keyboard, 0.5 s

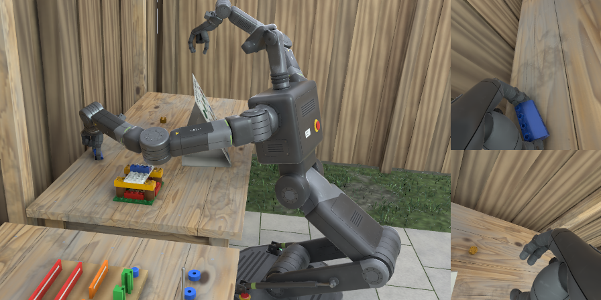R -98 371 2067, 0 100 0, -88 0 47, 44, tips 15 17 124, 24 76 125, 6 76 126, -10 40 66, -22 40 59. L -451 707 1602, 0 100 0, 32 0 -95, 59, tips 17 -16 124, 23 -91 128, 6 -88 125, -10 -40 63, -21 -39 57. Base. Camera 724, 2 38 92, 100 -6 0

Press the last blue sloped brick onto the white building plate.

R> x1 L> r30 x16 thumb -2 -1 0 index 0 2 -1 middle 0 4 -2 ring 0 0 -4 little 0 0 -4
